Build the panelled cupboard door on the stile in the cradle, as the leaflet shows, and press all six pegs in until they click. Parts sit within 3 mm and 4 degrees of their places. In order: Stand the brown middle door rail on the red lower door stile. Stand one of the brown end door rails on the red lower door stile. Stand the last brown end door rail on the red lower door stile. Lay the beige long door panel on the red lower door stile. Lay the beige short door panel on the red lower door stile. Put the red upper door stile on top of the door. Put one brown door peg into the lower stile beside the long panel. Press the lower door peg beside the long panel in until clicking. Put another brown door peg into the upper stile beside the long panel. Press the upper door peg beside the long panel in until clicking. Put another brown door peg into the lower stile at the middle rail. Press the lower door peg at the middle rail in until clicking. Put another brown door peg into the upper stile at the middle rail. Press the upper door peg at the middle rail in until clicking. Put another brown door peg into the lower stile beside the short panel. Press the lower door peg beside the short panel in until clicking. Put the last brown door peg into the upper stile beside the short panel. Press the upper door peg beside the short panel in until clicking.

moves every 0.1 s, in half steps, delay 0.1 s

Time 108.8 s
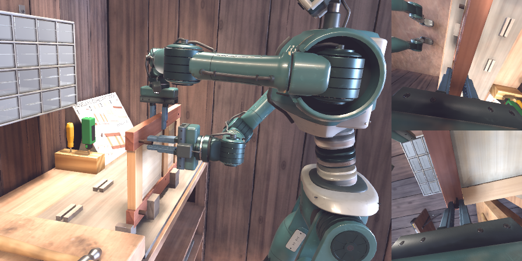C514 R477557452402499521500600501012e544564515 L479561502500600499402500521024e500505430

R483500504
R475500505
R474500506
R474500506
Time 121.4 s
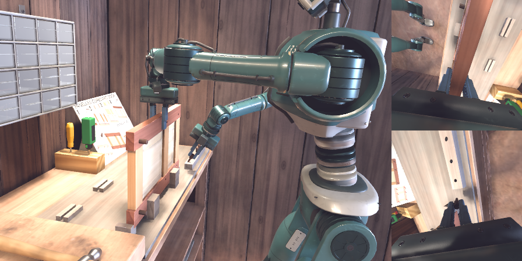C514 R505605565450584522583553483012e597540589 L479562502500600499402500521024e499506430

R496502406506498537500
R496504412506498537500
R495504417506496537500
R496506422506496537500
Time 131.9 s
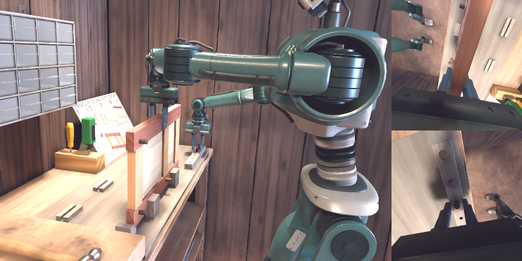C514 R511613618498600500598502478023e578538587 L479562502500600499402500521024e499505430

hold
hold
hold
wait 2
R499464498
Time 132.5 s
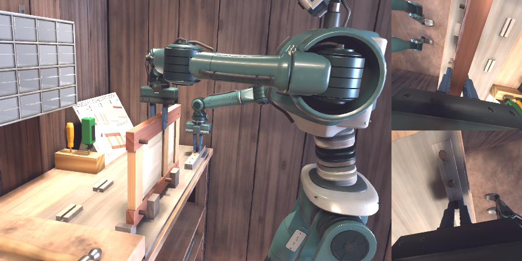C514 R511613618498600500598502478012e578538587 L479562502500600499402500521024e499505430

R496432493501498504500
R490440464504498517500
R487472429506498529500
R485492405507498533500
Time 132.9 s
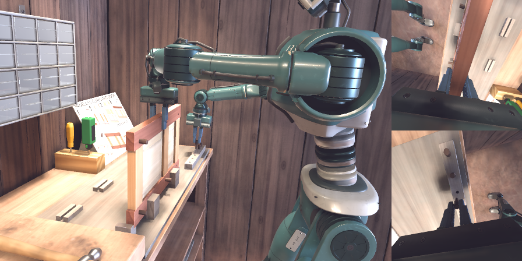C514 R509602613490599503597510480012e584534591 L479562502500600499402500521024e499505430

R481496398506498535500
R480496393506498535500
R483494394506498535500
R484488395507498536500
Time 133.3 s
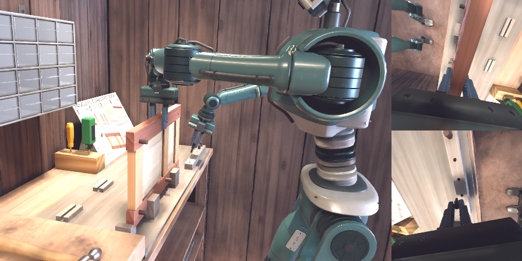C514 R506601591465593509592536482012e596529593 L479562502500600499402500521024e499505430

R485484400507498536500
R486478404507500536500
R485474408507500536500
R484470411508500538500
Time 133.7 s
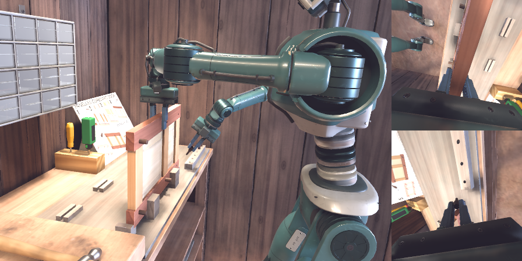C514 R503597570442580514579559485012e601530593 L479562502500600499402500521024e499505430

R487468414508500538500e504550480
R490464417508500538500
R490460417508500538500
R492456417508502538500
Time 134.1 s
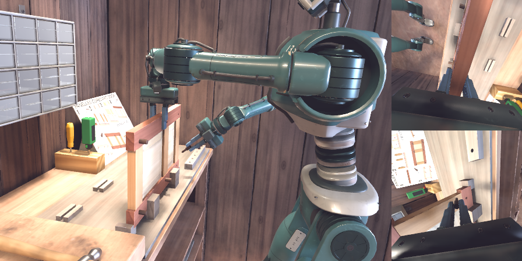C514 R501590551423561518560579490012e602540588 L479562502500600499402500521024e499506430

R494452419508502538500
R497448419507500536500
R498442418507498536500
R501434418507498539500
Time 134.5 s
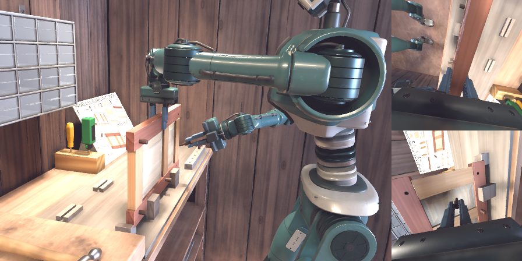C514 R500579533410537521537593494012e603556578 L479562502500600499402500521024e499505430

R502428419507500539500
R499424422508500538500e482552439
R490426430507498536500
R474444454505498527500
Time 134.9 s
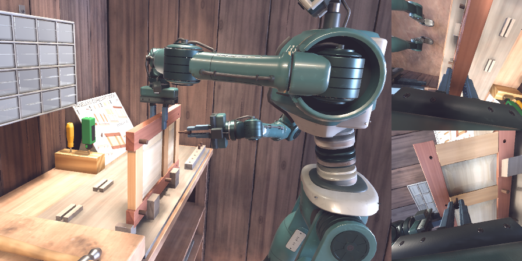C514 R501564516403510522510600499012e601569564 L479562502500600499402500521024e499506430

R463470479503498516500
R472488495
R484496500
hold
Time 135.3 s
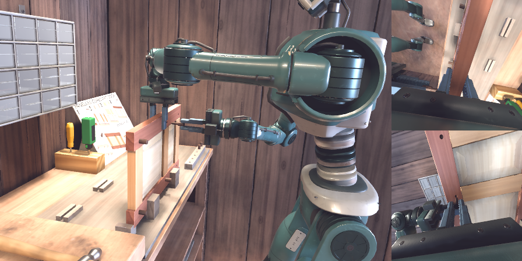C514 R495557512402499521499600501012e595574558 L479562502500600499402500521024e499505430

hold
hold
R491500502
R481498506
R474498506
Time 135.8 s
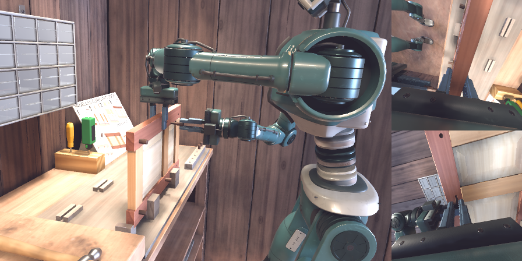C514 R494557512402499521500600501012e594574558 L479562502500600499402500521024e499506430

R474500506
R484500503
hold
R498500501498500501500
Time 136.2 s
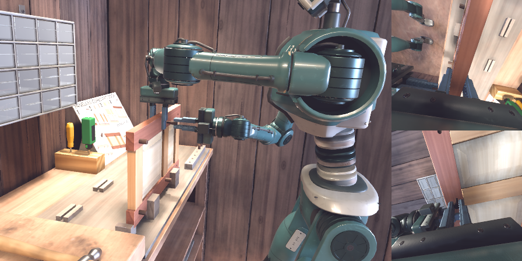C514 R489557513402500521500600501012e591574558 L479561502500600499402500520024e499505430

hold
hold
R490500503
R483500504
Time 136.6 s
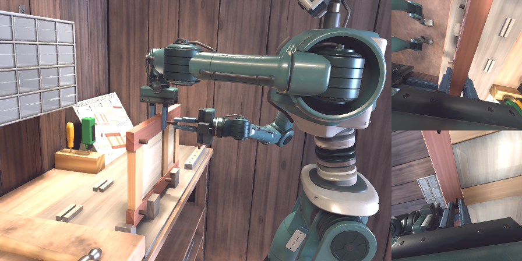C514 R489557513402499521499600500012e591574558 L479561502500600500402500520024e499505430

R478502505
R478502505500502500512
R484502506
R491500502
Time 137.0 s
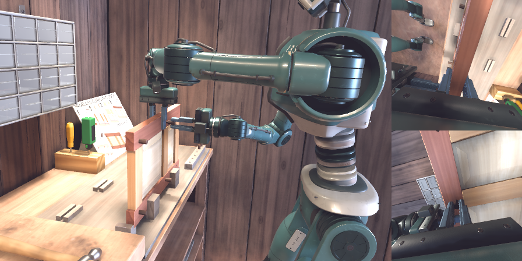C514 R486557514402499521499600500017e589574557 L479562502500600499402500521024e500506430

hold
hold
hold
R525500495
R546500490500500500476
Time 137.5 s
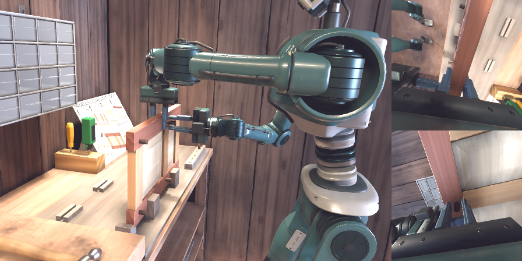C514 R485557514402499522499600500024e589574557 L479562502500600499402500521024e499505430

R536500493
hold
hold
hold
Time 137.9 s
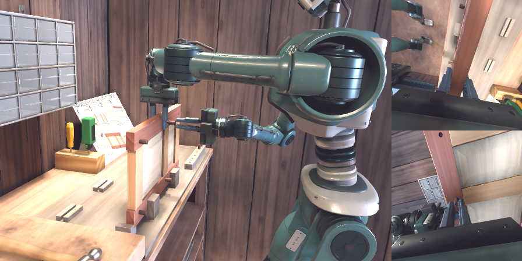C514 R492557513402499521499600500006e593574557 L479562502500600499402500521024e499505430

hold
hold
hold
R488500502
R474500504e477496504
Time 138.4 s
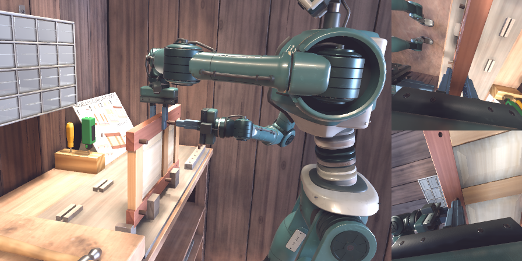C514 R491557513402499522499600500000e593574557 L479562502500600499402500521024e499505430

R468500506502498499500e473496505
R465500509e476498502
R473500505e483500499
Re486498499
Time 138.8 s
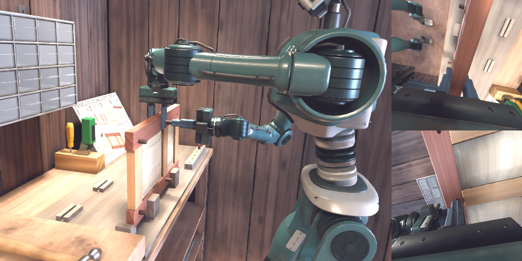C514 R488557513402499521499600500000e590574558 L478561502500600499402500520024e500506430

hold
hold
R503502500
R523502496500500500530
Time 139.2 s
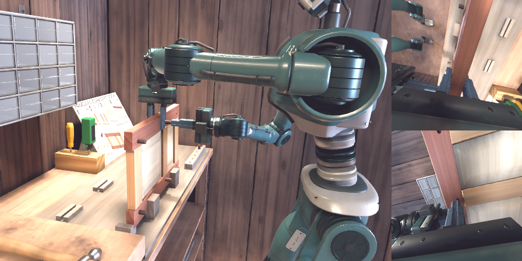C514 R487557513402499521499600500000e589573558 L478561501501600499402501520024e500506430

R522500495
R512500498
hold
hold
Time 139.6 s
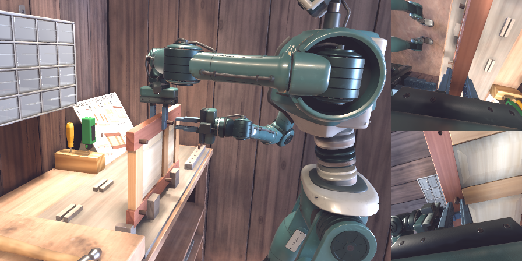C514 R491557513402499521499600500021e592574558 L479562501500600499402500521024e499506430

hold
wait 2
R500500500500500500470
hold
hold
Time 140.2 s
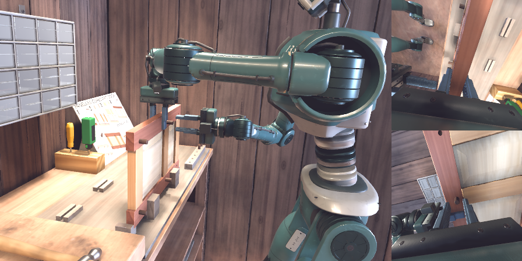C514 R491557513402499521499600500027e592574558 L479562501500600499402500521024e499506430

hold
hold
hold
hold
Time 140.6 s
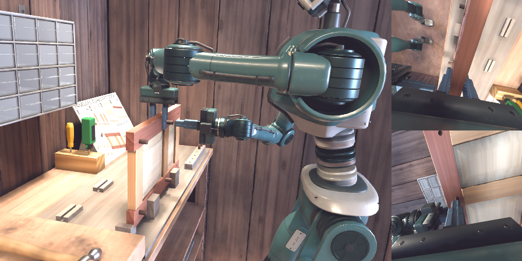C514 R491557513402499521499600500000e592574558 L479562501500600499402500521024e499506430

hold
R491500502
R481500503
R477500504499502498500
R478500505
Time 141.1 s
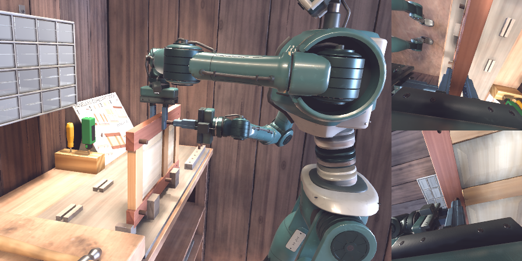C514 R489557513402499521499600500000e591574558 L479562501500600499402500521024e499506430

R477500507
R471502509
R472502508
hold
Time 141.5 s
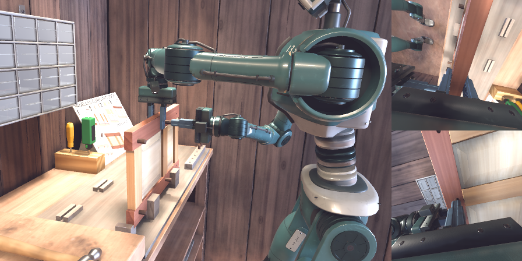C514 R487557513402500521500600500000e590574557 L478561502501600499402501520024e500506430

R475502508
hold
R480502507
R501502502
R524502498500500500530
R525500495500500500500
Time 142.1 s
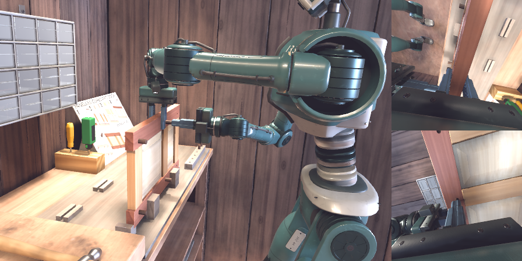C514 R488557513402500522500600500000e590574557 L479562502500600499402500520024e500506430

R514500498
R504500499
hold
hold
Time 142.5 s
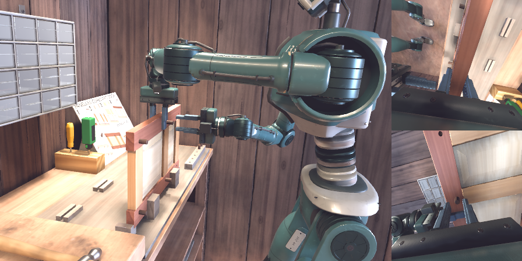C514 R491557513402500522500600500030e593574557 L479562501500600499402500521024e499506430

hold
hold
R526520518499500490500e521484524
R547540539497500479500e544470549
R540556563497502471500e545456562
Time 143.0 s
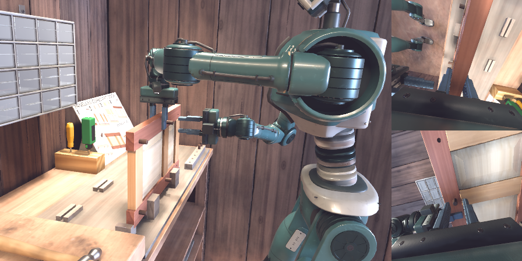C514 R495560515402505522505600499030e594573559 L479562501500600499402500521024e499506430

R518564577494502468500
R504566585493502464500
R500566587494502463500
R500564587496502464500
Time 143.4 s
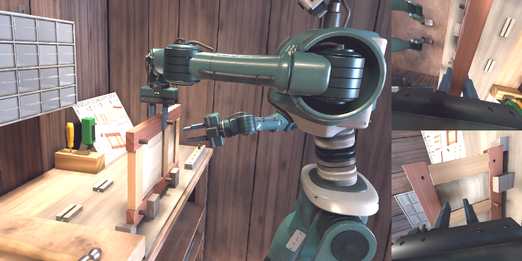C514 R499573532407529522529596495030e602562573 L479562501500600499402500521024e499505430

R500560589496502464500
R501556591496502464500
R502552592497502463500
R505546595497502463500
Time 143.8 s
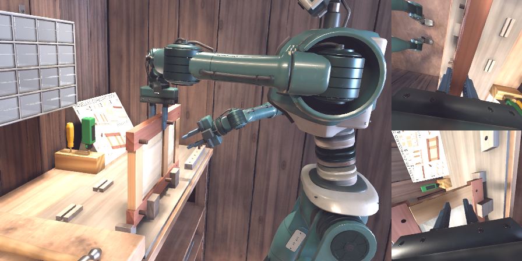C514 R499586551418553522553585492030e602548584 L479562501500600499402500521024e499505430

R506540597497502463500
R506536597497504463500
R509532597500504463500
R513528599499502464500
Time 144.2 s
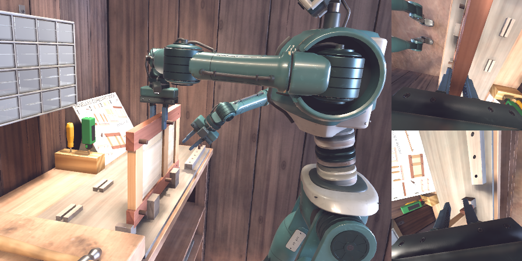C514 R499594572436573523573567489030e601534591 L479562501500600499402500521024e499505430

R515522600496502464500
R517514601493502464500
R522508600491502465500
R523502598490502467500
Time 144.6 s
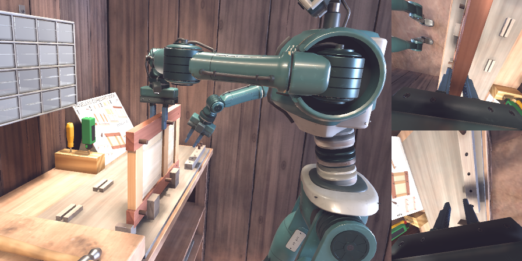C514 R503598594457588520588546487030e598528593 L479562501500600499402500521024e499505430

R525496597487502469500
R526490596483502470500
R529490593483502470500
R529500586484502472500
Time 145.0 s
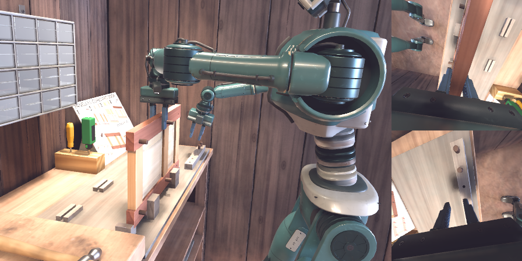C514 R508597615479597510596523482030e593528593 L479562501500600499402500521024e499505430

R526512580485502473500
R520526557489502478500
R512540529494502484500
R508536512
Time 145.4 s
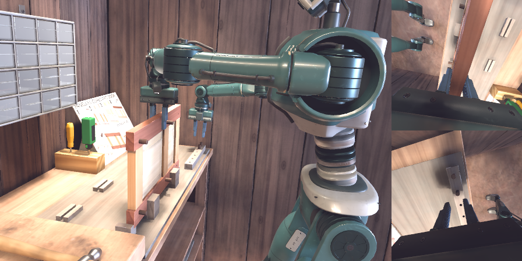C514 R513600629496600499598504479030e580533590 L479562501500600499402500521024e499505430

R502520506502500496500
hold
hold
R500502500
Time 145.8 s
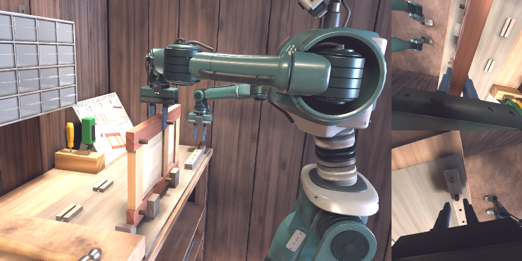C514 R513604630499600499598501479030e575535588 L479562501500600499402500521024e499505430

hold
hold
hold
R501524502
R501546502498498501500
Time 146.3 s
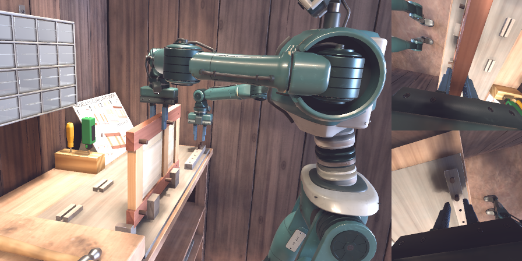C514 R513604630499600500598501479030e575535588 L479562501500600499402500521024e499505430

R500542500
R500524500
R500512500
R501508502
